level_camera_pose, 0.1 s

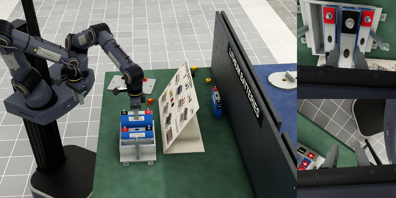R -369 1031 1388, 0 100 0, -72 0 70, 33. L -89 1063 1306, 0 100 0, -4 0 100, 27. Base. Camera 2071, -2 60 80, 100 3 0
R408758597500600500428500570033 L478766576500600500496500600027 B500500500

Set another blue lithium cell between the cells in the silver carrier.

L478766576500600500496500600000
